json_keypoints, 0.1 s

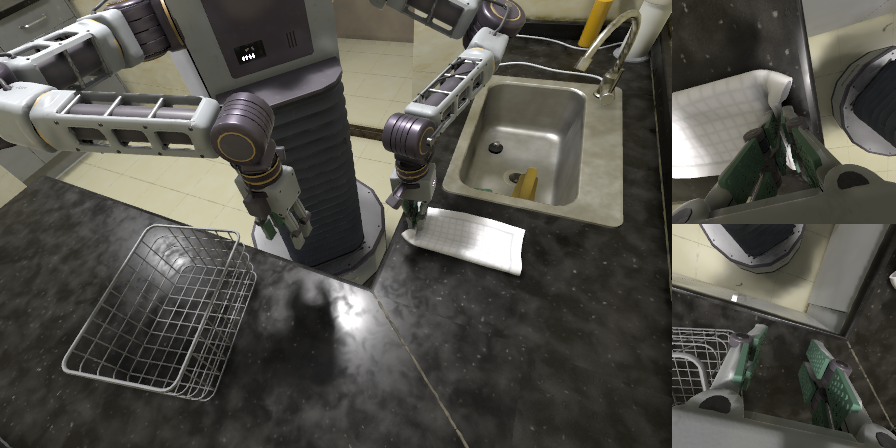R 532 -103 908, 0 0 -100, 71 71 0, 51. L 520 181 770, 8 8 -99, -66 -74 -11, 7. Camera 950 -80 1408, -61 10 -78, 34 93 -14
{"right": {"points": [532.3, -103.6, 1028.5, 507.0, -128.4, 908.4, 557.1, -78.0, 908.5]}, "left": {"points": [510.7, 171.4, 888.9, 511.1, 171.4, 768.1, 528.9, 191.3, 771.2]}}

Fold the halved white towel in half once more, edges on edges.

{"right": {"points": [532.6, -103.7, 1028.4, 507.3, -128.5, 908.3, 557.4, -78.1, 908.4]}, "left": {"points": [509.7, 171.2, 887.4, 511.7, 173.2, 767.0, 525.7, 188.8, 769.3]}}
